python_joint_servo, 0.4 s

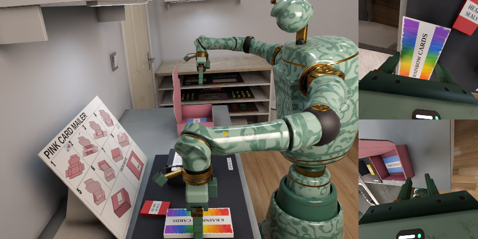R joints 115 72 -97 102 146 -94 59, 476 -315 152, 8 46 -89, -1 -89 -46, 34. L joints 96 72 -86 63 124 -109 26, 487 602 56, 1 0 -100, 0 -100 0, 88. Torso joints 290. Base. Camera 463 1157 546, 9 -92 -37, -100 -7 -7
right.servo_j([2.004, 1.260, -1.687, 1.788, 2.547, -1.646, 1.037])
right.gripper.move(0.034)
left.servo_j([1.675, 1.251, -1.499, 1.096, 2.163, -1.901, 0.458])
left.gripper.move(0.088)
torso.move(0.290)
base.move(0.000, 0.000, 0.000)

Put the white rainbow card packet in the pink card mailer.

right.servo_j([2.009, 1.262, -1.685, 1.791, 2.549, -1.650, 1.041])
left.servo_j([1.918, 1.260, -1.562, 1.299, 2.339, -2.180, 0.629])
left.gripper.move(0.084)
torso.move(0.288)
